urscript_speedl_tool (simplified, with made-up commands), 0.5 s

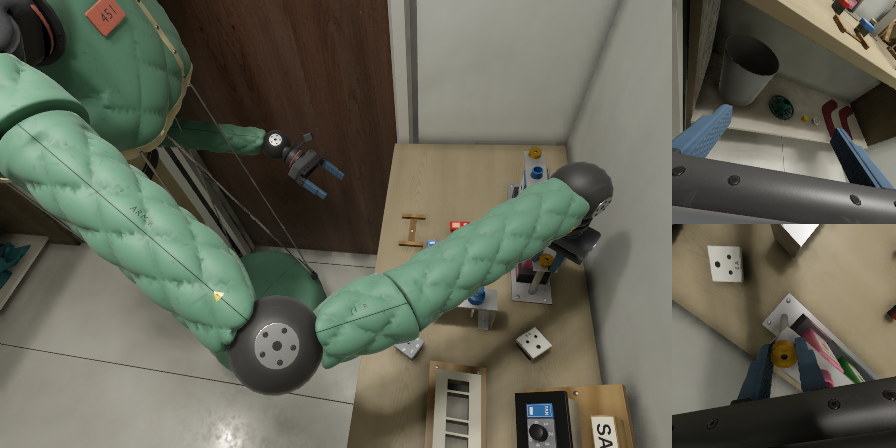R 281 750 410, -1 100 -1, -69 0 72, 25. L -174 937 830, 75 44 -50, -38 -33 -86, 110. Base. Camera 1693, -14 80 58, 99 17 0

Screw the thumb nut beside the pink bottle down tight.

right: speedl(in_tool([-0.001, 0.000, 0.001, 0.00, 0.00, -1.08]), a=5)
right: rq_move(158)
left: speedl(in_tool([0.000, 0.000, 0.000, 0.00, 0.00, 0.00]), a=5)
left: rq_move(0)
set_base([0.000, 0.000, 0.000])
